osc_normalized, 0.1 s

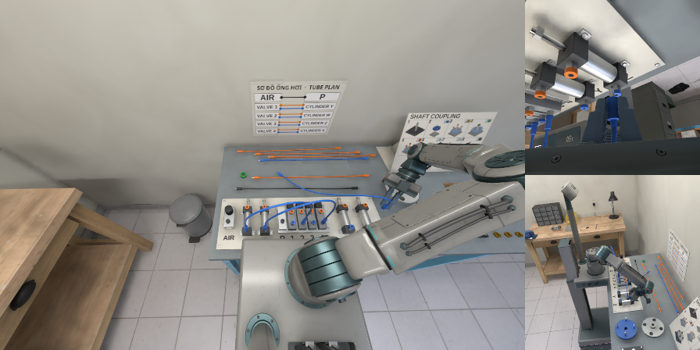R 307 -344 120, -53 39 -75, -59 -81 0, 12. Base. Head 0 54. Camera -4 149 760, 58 0 -81, 0 -100 0

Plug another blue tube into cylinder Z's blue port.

[-0.101, 0.064, -0.021, 0.008, 0.014, 0.012, 0.99, 0.000, 0.000, 0.000, 0.000, 0.000]
